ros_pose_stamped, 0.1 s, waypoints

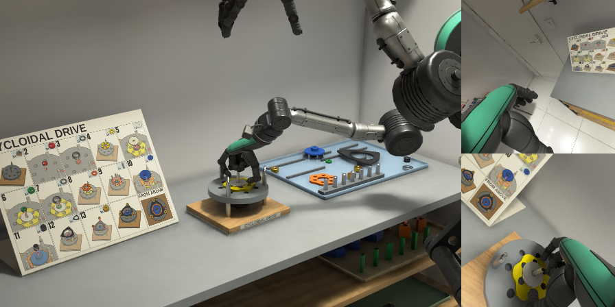R 557 -320 889, 1 0 -100, 78 -63 1, 33, tips 15 14 110, 16 80 110, 6 44 73, -10 40 65, -22 39 58. L 540 188 1365, 0 1 -100, -100 0 0, 96, tips 15 12 123, 21 -106 124, 4 -106 125, -13 -107 122, -28 -104 102. Base. Camera 624 1385 1572, -2 -94 -34, -100 3 0
right_pose: {position: {x: 0.5569, y: -0.3198, z: 0.8895}, orientation: {x: 0.903, y: 0.430, z: 0.006, w: 0.002}}
right_gripper: {position: 0.0334}
right_thumb: {thumb_x: 0.0149, thumb_y: 0.0135, thumb_z: 0.1096}
right_index: {index_x: 0.0156, index_y: 0.0803, index_z: 0.1103}
right_middle: {middle_x: 0.0062, middle_y: 0.0435, middle_z: 0.0732}
right_ring: {ring_x: -0.0099, ring_y: 0.0401, ring_z: 0.0651}
right_little: {little_x: -0.0218, little_y: 0.0392, little_z: 0.0583}
left_pose: {position: {x: 0.5403, y: 0.1878, z: 1.3655}, orientation: {x: -0.707, y: 0.707, z: 0.002, w: 0.001}}
left_gripper: {position: 0.0960}
left_thumb: {thumb_x: 0.0151, thumb_y: 0.0120, thumb_z: 0.1231}
left_index: {index_x: 0.0211, index_y: -0.1057, index_z: 0.1242}
left_middle: {middle_x: 0.0040, middle_y: -0.1062, middle_z: 0.1253}
left_ring: {ring_x: -0.0125, ring_y: -0.1069, ring_z: 0.1215}
left_little: {little_x: -0.0281, little_y: -0.1044, little_z: 0.1022}
base: {forward: 0.0000, left: 0.0000, turn_left: 0.000}

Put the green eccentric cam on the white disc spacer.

right_pose: {position: {x: 0.5562, y: -0.3196, z: 0.9068}, orientation: {x: 0.903, y: 0.431, z: 0.006, w: 0.002}}
right_gripper: {position: 0.0335}
right_thumb: {thumb_x: 0.0148, thumb_y: 0.0136, thumb_z: 0.1087}
right_index: {index_x: 0.0156, index_y: 0.0797, index_z: 0.1094}
right_middle: {middle_x: 0.0062, middle_y: 0.0435, middle_z: 0.0729}
right_ring: {ring_x: -0.0099, ring_y: 0.0403, ring_z: 0.0648}
right_little: {little_x: -0.0208, little_y: 0.0392, little_z: 0.0593}
left_pose: {position: {x: 0.5402, y: 0.1880, z: 1.3658}, orientation: {x: -0.707, y: 0.707, z: 0.000, w: 0.000}}
base: {forward: 0.0001, left: -0.0002, turn_left: 0.001}
